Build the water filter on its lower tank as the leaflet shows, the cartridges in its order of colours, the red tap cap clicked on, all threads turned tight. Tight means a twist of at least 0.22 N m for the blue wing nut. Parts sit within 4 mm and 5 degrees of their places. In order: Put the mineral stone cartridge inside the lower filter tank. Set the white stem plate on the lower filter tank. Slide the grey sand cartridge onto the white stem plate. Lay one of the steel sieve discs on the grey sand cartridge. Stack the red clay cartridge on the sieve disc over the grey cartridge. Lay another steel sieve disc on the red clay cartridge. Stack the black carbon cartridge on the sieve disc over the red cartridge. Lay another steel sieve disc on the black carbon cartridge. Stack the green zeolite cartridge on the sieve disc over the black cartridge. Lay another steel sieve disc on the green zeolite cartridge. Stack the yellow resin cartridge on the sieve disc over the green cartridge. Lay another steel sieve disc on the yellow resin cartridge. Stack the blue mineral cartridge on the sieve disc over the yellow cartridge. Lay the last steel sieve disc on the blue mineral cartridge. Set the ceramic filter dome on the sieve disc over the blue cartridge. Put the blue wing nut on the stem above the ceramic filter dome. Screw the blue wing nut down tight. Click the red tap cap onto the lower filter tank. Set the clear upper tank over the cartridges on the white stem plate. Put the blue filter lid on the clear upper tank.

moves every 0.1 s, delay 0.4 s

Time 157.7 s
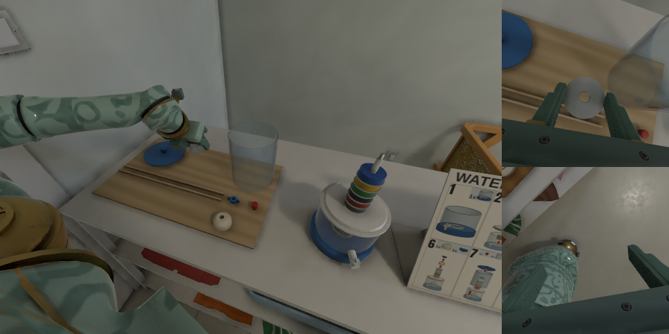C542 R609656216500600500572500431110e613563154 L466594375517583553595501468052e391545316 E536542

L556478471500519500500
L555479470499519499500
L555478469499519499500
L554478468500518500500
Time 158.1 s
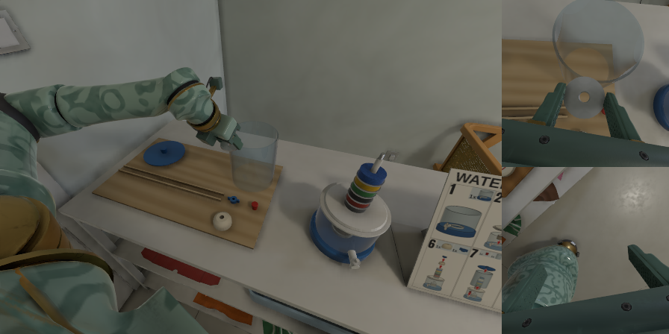C542 R609656216500600500572500431110e613563154 L488586365530583548584501445052e400546324 E536542

L555478468500518500500
L555478468500519499500
L553479468500519499500
L553479467500519499500
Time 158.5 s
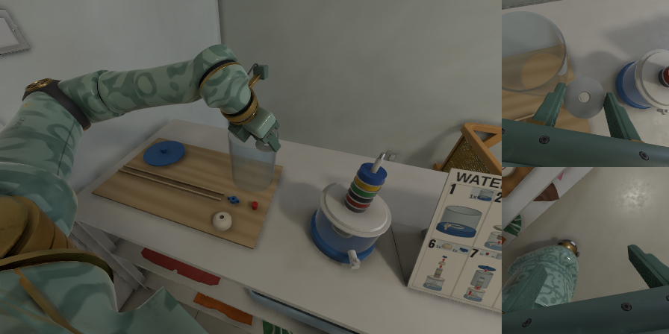C542 R609656216500600500572500431110e613563154 L513576352542583536565500424052e416545335 E536542

L552479468500518499500
L545481473500516500500
L534486480500512500500
L519492488500507499500
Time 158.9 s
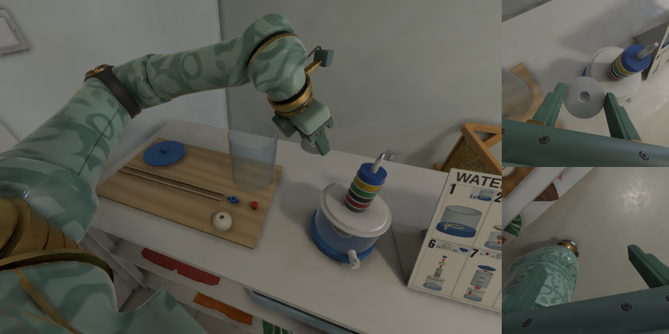C542 R609656216500600500572500431110e613563154 L536567338551583523541501409052e439541341 E536542

hold
hold
hold
hold
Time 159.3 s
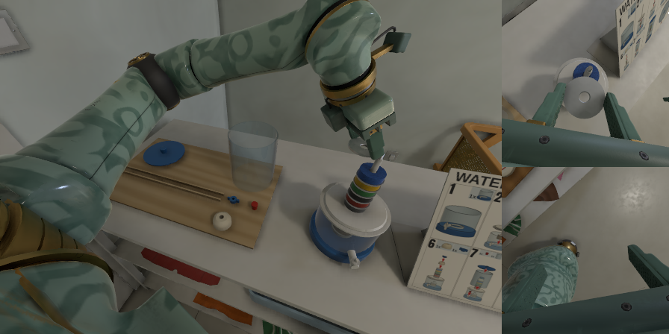C542 R609656216500600500572500431110e613563154 L554560328554583512520501402052e458537342 E536542

hold
L510500503
L520500506
L523501506
L520501504500499499500
